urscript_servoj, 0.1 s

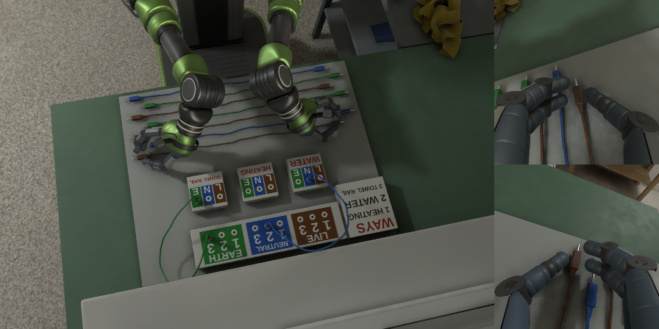R joints -17 8 94 140 73 -24, 560 -262 41, 0 -81 -59, -91 -24 33, 16, tips 0 -17 145, 12 16 147, -12 16 147. L joints -22 10 91 137 77 -18, 560 219 41, -1 81 -58, 92 -22 -33, 16, tips 0 17 145, 12 -16 146, -12 -17 147. Torso joints 547. Base. Camera 899 -114 992, -27 9 -96, 20 98 4
servoj([-0.2892, 0.1367, 1.6424, 2.4466, 1.2805, -0.4144]) # right
rq_move(222) # right
set_thumb([0.000, -0.017, 0.145]) # right
set_index([0.012, 0.016, 0.147]) # right
set_middle([-0.012, 0.016, 0.147]) # right
servoj([-0.3815, 0.1823, 1.5826, 2.3976, 1.3403, -0.3220]) # left
rq_move(222) # left
set_thumb([0.000, 0.017, 0.145]) # left
set_index([0.012, -0.016, 0.146]) # left
set_middle([-0.012, -0.017, 0.147]) # left
set_torso([0.547])
set_base([0.000, 0.000, 0.0000])

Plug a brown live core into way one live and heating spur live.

servoj([-0.2879, 0.1324, 1.6167, 2.4421, 1.2561, -0.3947]) # right
set_index([0.012, 0.016, 0.146]) # right
servoj([-0.3808, 0.1796, 1.5546, 2.3921, 1.3168, -0.2997]) # left
set_base([0.000, 0.000, -0.0001])
